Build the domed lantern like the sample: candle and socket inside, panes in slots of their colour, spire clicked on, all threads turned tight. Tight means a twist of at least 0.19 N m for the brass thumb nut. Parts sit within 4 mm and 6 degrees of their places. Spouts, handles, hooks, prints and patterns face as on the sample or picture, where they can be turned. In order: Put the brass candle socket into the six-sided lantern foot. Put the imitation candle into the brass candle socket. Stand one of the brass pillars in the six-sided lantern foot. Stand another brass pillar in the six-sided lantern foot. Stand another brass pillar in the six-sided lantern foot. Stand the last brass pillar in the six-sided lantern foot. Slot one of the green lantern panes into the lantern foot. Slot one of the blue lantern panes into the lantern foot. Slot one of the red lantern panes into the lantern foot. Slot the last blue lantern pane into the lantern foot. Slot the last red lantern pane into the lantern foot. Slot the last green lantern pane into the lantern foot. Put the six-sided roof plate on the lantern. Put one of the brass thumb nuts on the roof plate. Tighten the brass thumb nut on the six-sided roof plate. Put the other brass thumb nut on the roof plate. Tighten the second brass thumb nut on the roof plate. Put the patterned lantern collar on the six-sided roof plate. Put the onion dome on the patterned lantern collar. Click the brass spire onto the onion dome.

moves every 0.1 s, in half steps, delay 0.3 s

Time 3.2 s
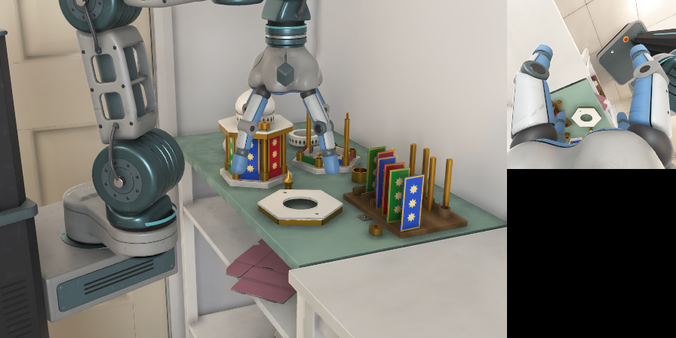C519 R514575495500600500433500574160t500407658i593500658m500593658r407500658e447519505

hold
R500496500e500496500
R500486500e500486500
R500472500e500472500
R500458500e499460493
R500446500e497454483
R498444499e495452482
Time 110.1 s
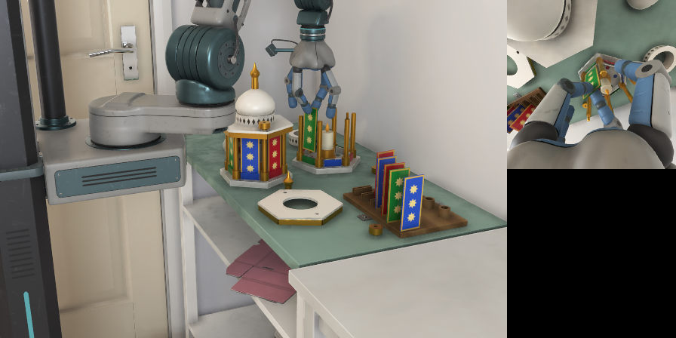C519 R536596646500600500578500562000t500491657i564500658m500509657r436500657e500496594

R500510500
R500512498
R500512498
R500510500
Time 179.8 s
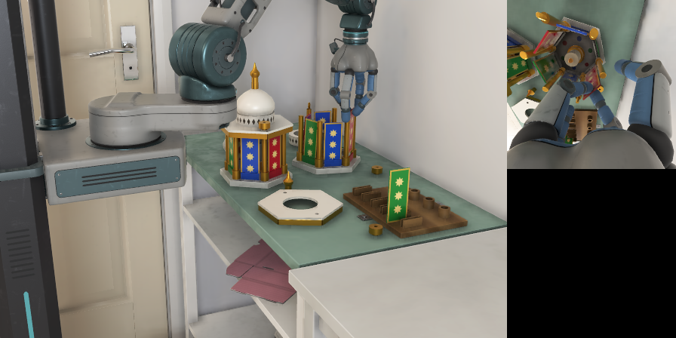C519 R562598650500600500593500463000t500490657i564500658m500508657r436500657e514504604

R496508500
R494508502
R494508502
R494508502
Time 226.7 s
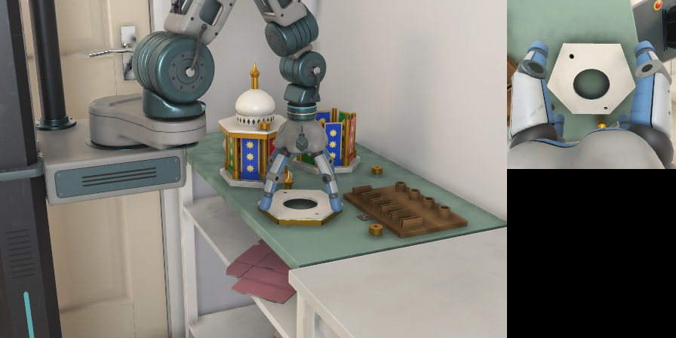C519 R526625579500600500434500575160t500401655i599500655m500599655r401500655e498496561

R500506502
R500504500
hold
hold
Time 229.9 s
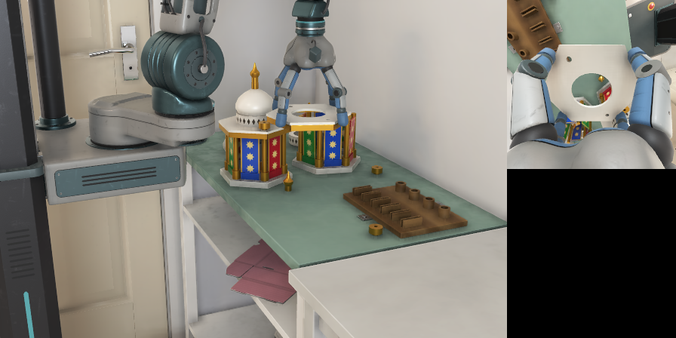C519 R532585598500600500427500568156t500413658i588500658m500588658r412500658e481486554

R528492603500492500500
R528498603500492500500e542526574
R528500603500494498500e540530577
R526502602502494498500
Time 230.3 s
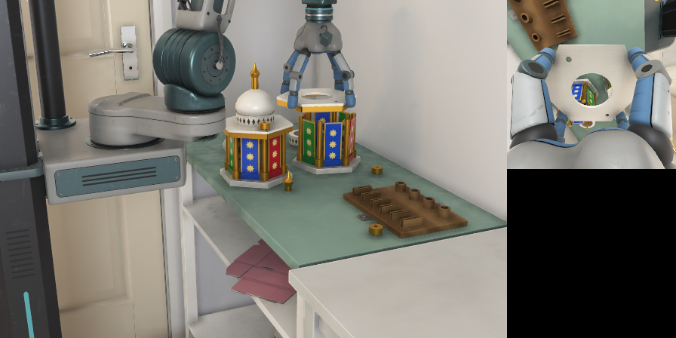C519 R538581619500600500424500565156t500413658i588500658m500588658r412500658e491489569

R526508600502494498500
R525518590502494500500
R521530568
R512538545
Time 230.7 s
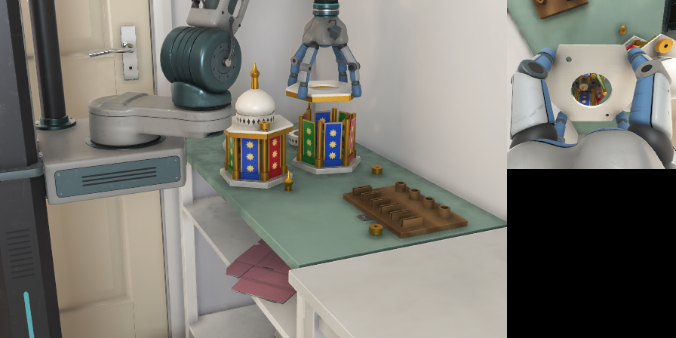C519 R543581641500600500421500561156t500413658i588500658m500588658r412500658e500495585

R506534523
R502528506500500498500
R500518498
R500512498
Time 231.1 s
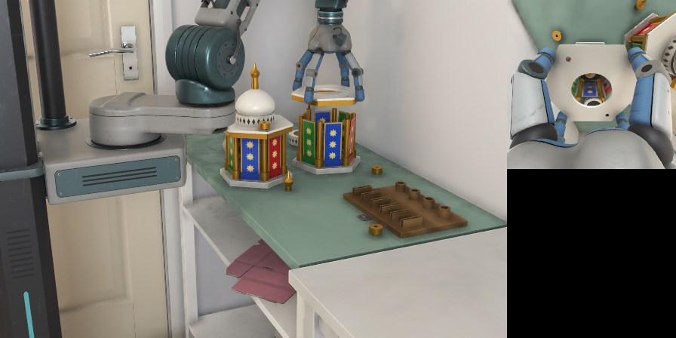C519 R547588655499600500419499559156t500413658i588500658m500588658r412500658e506501599

R500506500
R500504500
hold
hold
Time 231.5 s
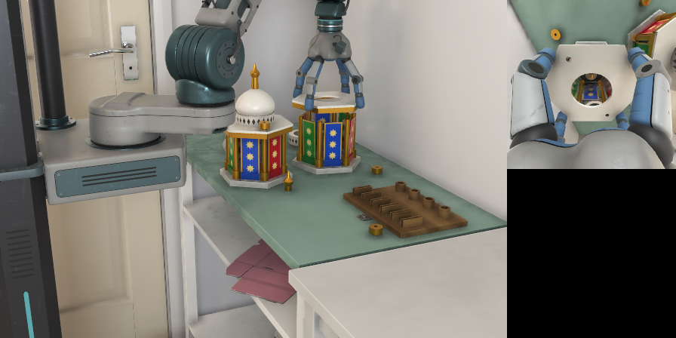C519 R547592655500600500419500559156t500413658i588500658m500588658r412500658e506502601

R500500500
Ri483501504m500483504r518501504
hold
Ri483501504r518501504
Ri483501504r517501504
Ri483501504r517501504
Ri483501504r517501504
R500502500i483501504r517501504
R500506500i483501504r517501504
R500510500i483501504r517501504
R500510500i483501504r517501504
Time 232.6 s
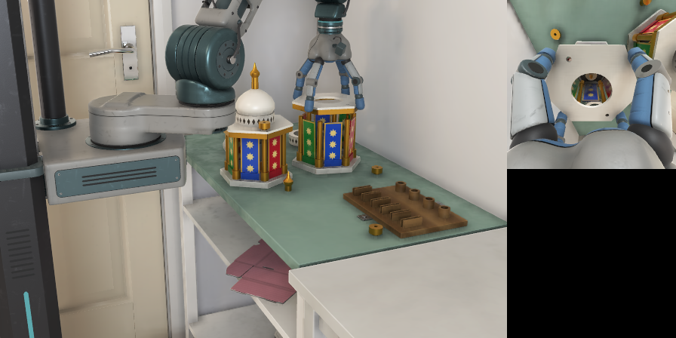C519 R547593655500600500419500559156t500413658i588500658m500588658r412500658e507503601

R500510500t500511503i483502504r517501504
R500508500i483502504r517502504
R500510500i483502504r517502504
R500510500i483502504r517502504
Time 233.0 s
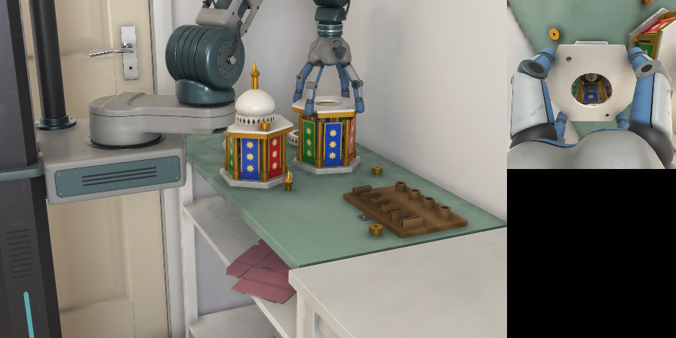C519 R547595655500600500419500559156t500413658i588500658m500588658r412500658e507503601

R500510498i483502504r517502504
R500508498i483502504r517502504
R500508500i483502504r517502504
R500506500i483502504m499484504r517502504
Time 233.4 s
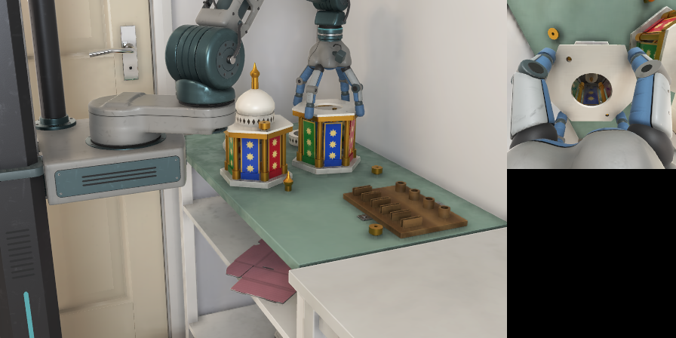C519 R547597655500600500419500559156t500413658i588500658m500588658r412500658e507504602

R500504500i483502504r517502504
R500504500i483502504r517502504
Ri483502504r517502504
R500502500i484502504r517502504
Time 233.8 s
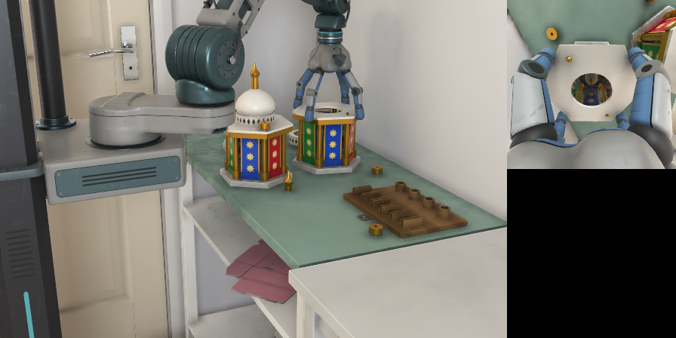C519 R547599655500600500419500559156t500413658i588500658m500588658r412500658e508505602

R500504500i484502504m499484504r517502504
R500504500i483502504m499484504r517502504
R500506500i483502504m499484504r517502504
R500506500i483502504m499484504r517502504
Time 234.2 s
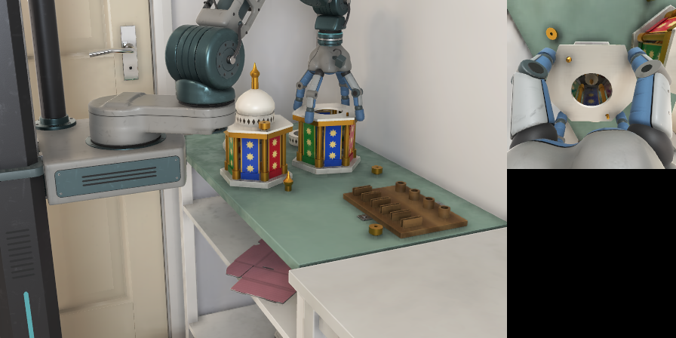C519 R547600655500600500419500559156t500413658i588500658m500588658r412500658e508505602

R500506498i483502504m499484504r517502504
Ri483502504m499484504r517502504
Ri483502504r517502504
R500500500i483502504m499484504r517502504
Ri483502504m499484504r517502504
Ri483502504m499484504r517502504
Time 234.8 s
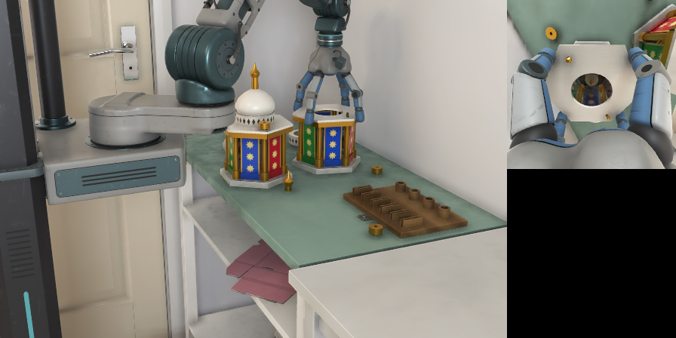C519 R548600655500600500419500559156t500413658i588500658m500588658r412500658e508505603

Ri483502504m499484504r517502504
Ri483502504m499484504r517502504
Ri483502504m499484504r517502504
Rt500505501i492501502m500492502r509501502
Rt500499500i501500500m500501500r501500500
Rt500498500i502500500m500502500r498500500
Rt500497500i503500500m500503500r496500500
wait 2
Rt500498500i501500500m500501500
Rt500498500i501500500r499500500
R500494500t500498500i501500500m500501500
R500486500i501500500
R500478500
R500474500
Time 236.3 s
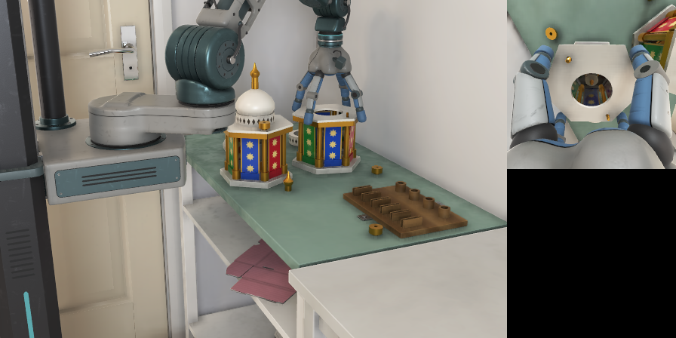C519 R548600655500600500419500559160t500408658i592500658m500593658r407500657e508505603

R500476500
R500484500
R500490500
R500494500
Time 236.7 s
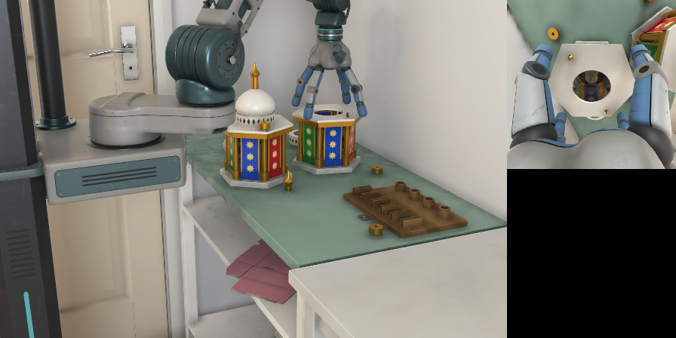C519 R548596655500600500419500559160t500407658i593500658m500593658r407500657e507504602

R500496500
hold
R500498500
hold
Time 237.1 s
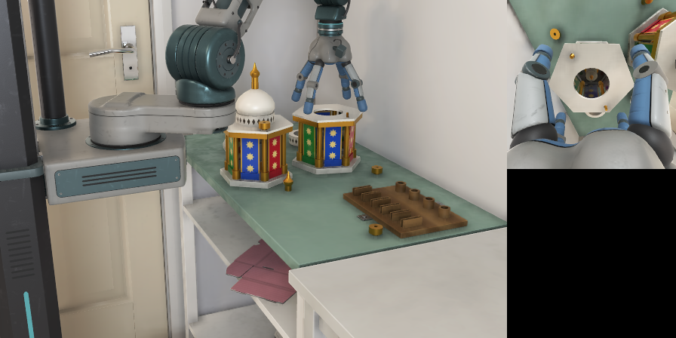C519 R547594655500600500419500559160t500407658i593500658m500593658r407500657e507503601

hold
hold
R500492500t500511500i488500500m500488500r512500500
R500478500
R500458500t500510499i489500499m500489499r511500499
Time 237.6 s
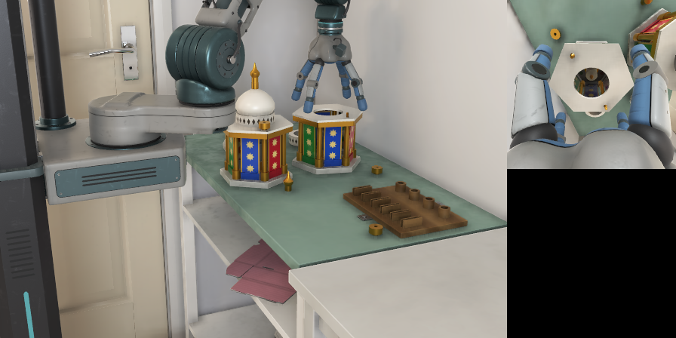C519 R547593655500600500419500559160t500407658i593500658m500593658r407500657e507503601

R500440502t500509499i491500499m500490499r511500499
R499424508t500510500i490500500m500489500r512500500
R499418516500502500500t500511500i488500500m500488500r513500500
R496432528500504500500t500511500i488500500m500488500r513500500
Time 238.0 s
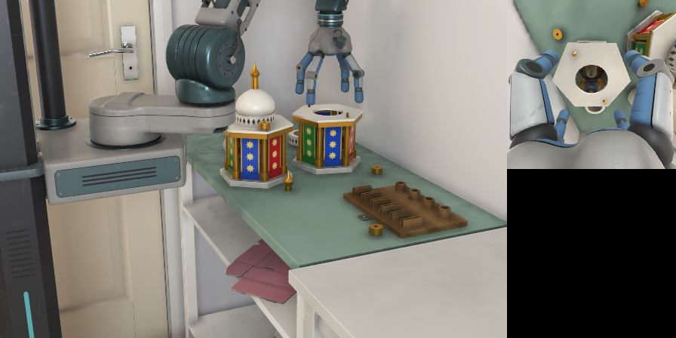C519 R548587655500600500419500559143t500419658i581500658m500581658r419500657e506501600

R497456538500504502500t500511500i489500500m500488500r512500500
R496490546500504502500t500511500i489500500m500488500r512500500
R496518544500506502500t500511500i488500500m500488500r512500500
R494530524502506500500t500511500i489500500m500488500r512500500
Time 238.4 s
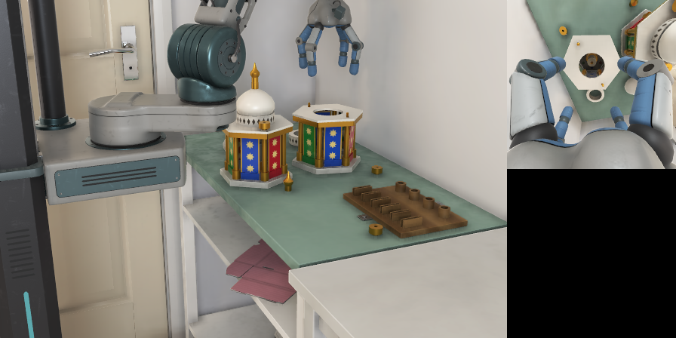C519 R547572659500600500421500561117t500432658i568500658m500568657r433500657e504498601

R492532495502504500500t500512500i488500500m500488500r512500500
R491530459502506500500t500512500i488500500m500488500r512500500
R491526433502508502500t500512500i488500500m500488500r512500500
R491520411502510502500t500513500i488500500m500488500r512500500
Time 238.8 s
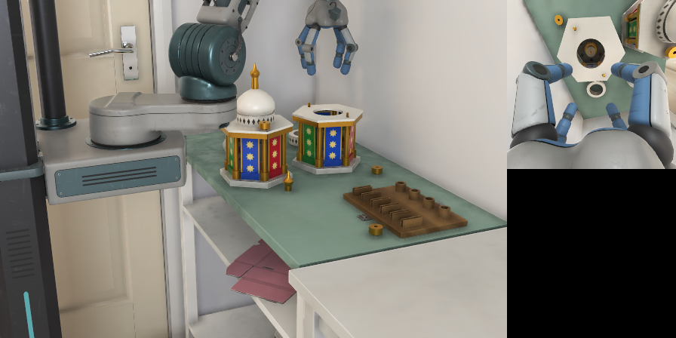C519 R546575666499600501423499564089t500446658i556500658m500554658r447500657e505501607

R490516399502510502500t500513500i487500500m500488500r512500500
R491512393502510502500t500513500i487500500m500488500r512500500
R491510391502512502500t500508500i487500500m500488500r512500500
R493510391502512504500t500506500i494500500m500494500r505500500
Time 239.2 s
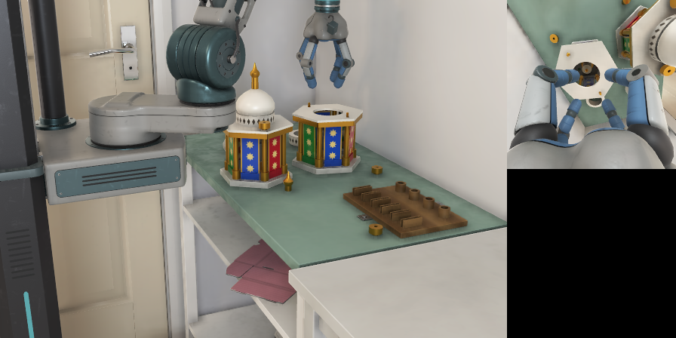C519 R544580651498600502427497568060t500461658i542500658m500540658r461500658e503497597

R495508391502512504500t500504500i494500500m500494500r505500500
R497506391502510504500t500504499i496500499m500496499r504500499
R499504394500510502500t500507497i490500496m500491496r509500496e476492428
R508502398500512502500t500500499i498500500m500499500r501500500
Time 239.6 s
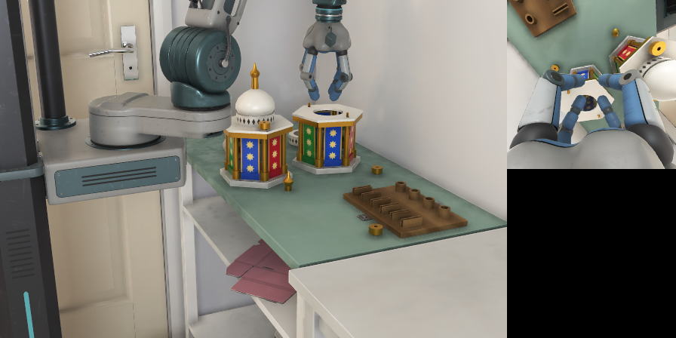C519 R542583628497600504433495574038t500472658i530500658m500529658r472500658e498492579

R518498405500510504500t500498501
R532494430502508504500
R543488459502508502500t500499501
R555482494500508502500
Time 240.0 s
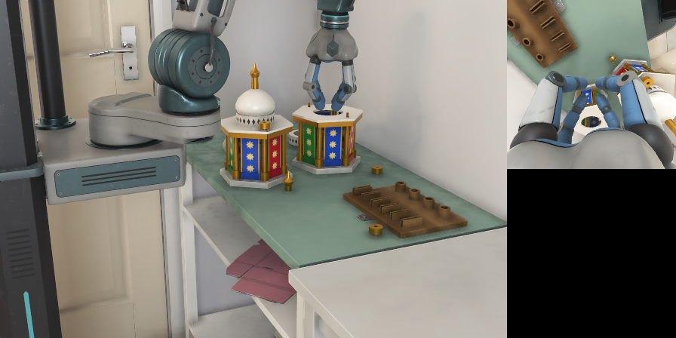C519 R543583606496600505439493579028t500476656i524500656m500524656r477500656e493490564

R564478527500508502500
R570478556500510502500
R571480570500510502500
R570494580500510502500
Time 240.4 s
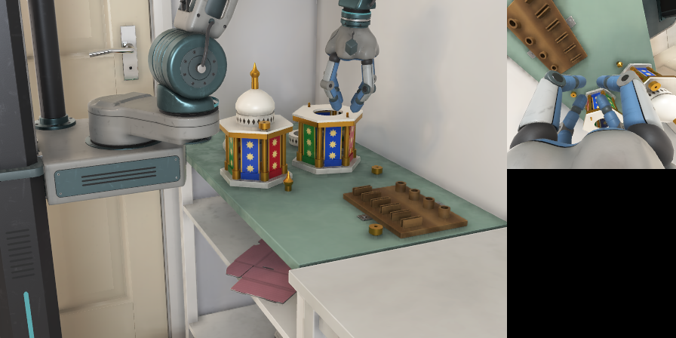C519 R553580600494600507444491583033t500474658i526500658m500526657r475500657e497491561

R566514582502512502500
R556542577502512502500
R547564568502512500500
R533582557502510500500
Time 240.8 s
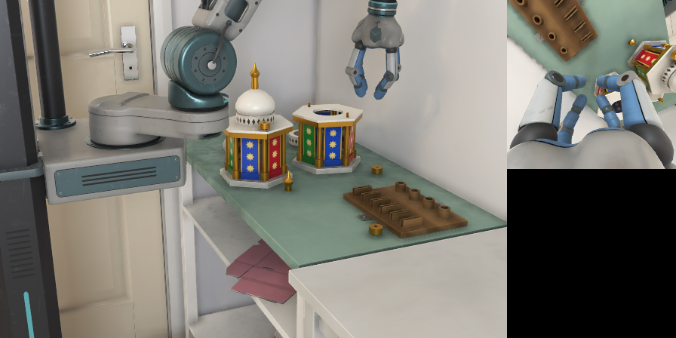C519 R568578615492599507451490586032t500474658i526500658m500526657r475500657e511497572

R520594546502508500500
R509602533502506500500
R504602524
R501592518
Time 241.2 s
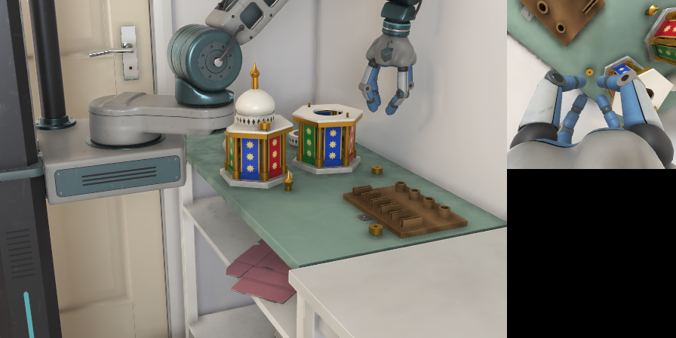C519 R576592628491599509458488590033t500474658i526500658m500526657r475500657e523507585

R497580514500502498500
R495562508e507530509
R496546504
R498530502
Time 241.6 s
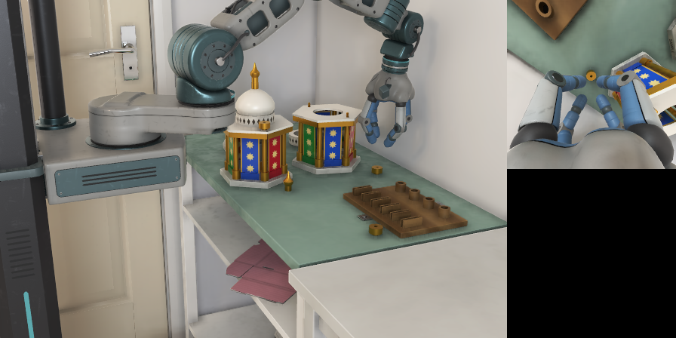C519 R577612633491599509460488591033t500474658i526500658m500526657r475500657e529516591

R498520504
R498510502
R500504500
R500502500
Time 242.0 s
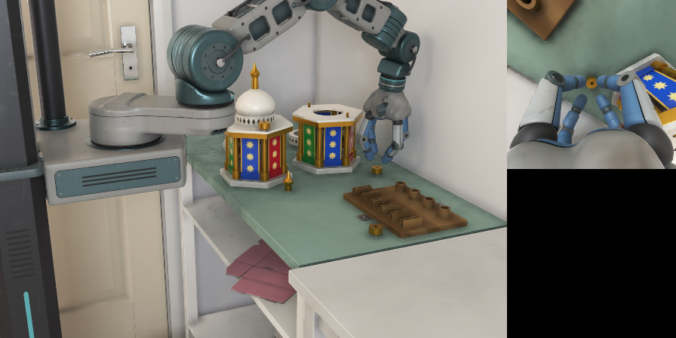C519 R577621634491599509461488591033t500474658i526500658m500526657r475500657e530521593

hold
hold
hold
hold
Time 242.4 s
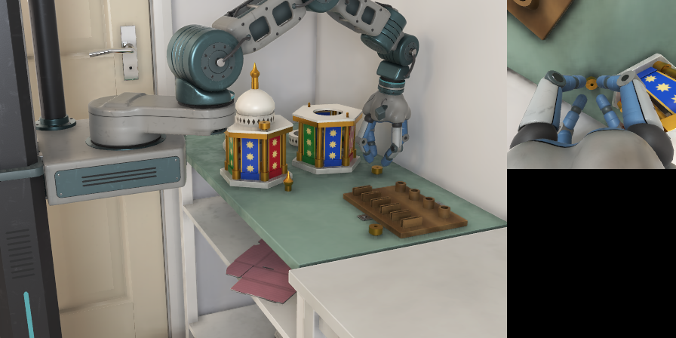C519 R577623634491599509461488591033t500474658i526500658m500526657r475500657e531522593

R500508500
R498518502
R498526504
R496528504
R498522504
R498516502
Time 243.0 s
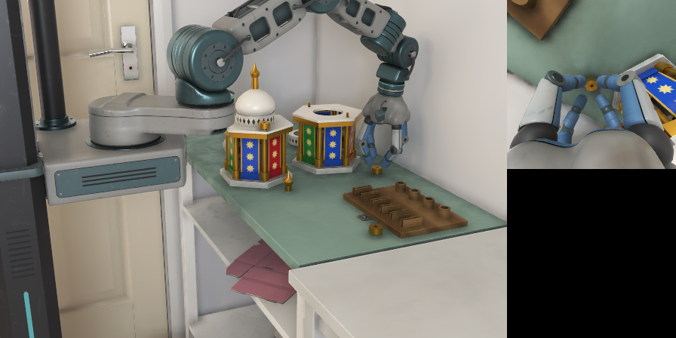C519 R576624635491599509461488591033t500474658i526500658m500526657r475500657e531523594

R500508502
R500504500
hold
hold
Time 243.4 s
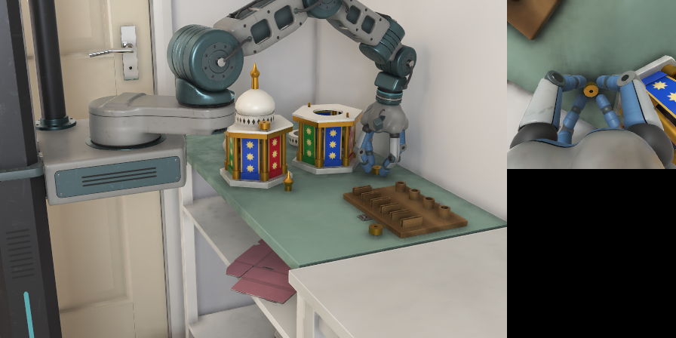C519 R576629635491599509460488591033t500474658i526500658m500526657r475500657e532525595

R500502500t500505500i494500500m500495500r505500500
hold
Rt500505500m500495500
Rt500505500i494500500m500495500r505500500
Rt500502499i495500498m500496498r504500498
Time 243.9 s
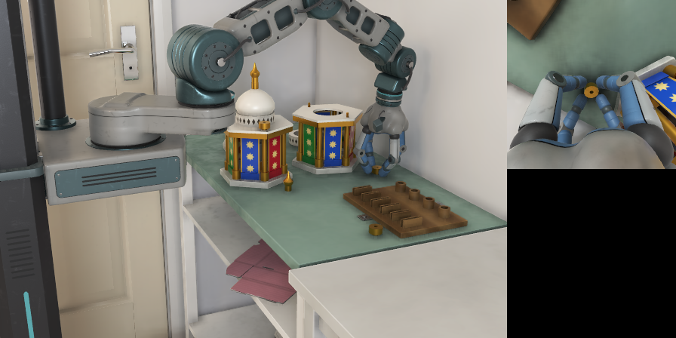C519 R576630635491599509461488591028t500477657i523500658m500524658r476500657e532526595

Rt500507496i487500493m500487494r513500494
Rt500513493i479500488m500479489r520500489
Rt500514493i478500487m500478488r522500488
R500500500
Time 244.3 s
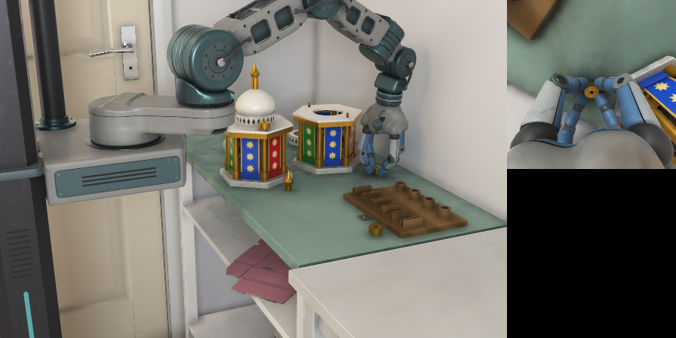C519 R576630635491599509460488591022t500480658i520500658m500521658r479500658e532526595

hold
hold
R500490498
R502478498
